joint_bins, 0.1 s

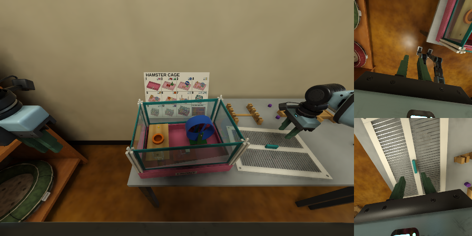R joints 117 64 -106 76 95 -79 -74, 523 -510 912, -1 0 -100, 100 -8 -1, 42. L joints 125 75 -78 132 108 -105 59, 339 329 1083, 0 0 -100, 0 -100 0, 24. Torso joints 438. Base. Head 0 45. Camera 177 0 1352, 71 0 -71, 0 -100 0

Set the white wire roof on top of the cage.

119 126 128 122 128 137 125 97 128 128 128 128 128 128 128 55 128 128 128 128 128 128
